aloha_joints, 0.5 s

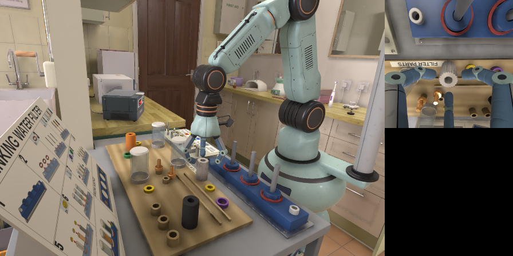R joints 4 7 119 1 44 -64, 372 -28 78, -1 0 -100, 52 86 0, 51, tips 0 -34 135, 29 17 135, -29 17 135. Torso joints 221. Base. Camera 719 475 382, -49 -82 -31, -87 50 6
[0.075, 0.117, 2.085, 0.019, 0.773, -1.116, 0.36, 0.000, -0.034, 0.135, 0.029, 0.017, 0.135, -0.029, 0.017, 0.135, 0.221, 0.000, 0.000, 0.000]

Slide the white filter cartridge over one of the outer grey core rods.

[0.074, 0.164, 2.109, 0.021, 0.702, -1.117, 0.28, 0.000, -0.029, 0.133, 0.023, 0.013, 0.133, -0.022, 0.013, 0.132, 0.221, 0.000, 0.000, 0.000]
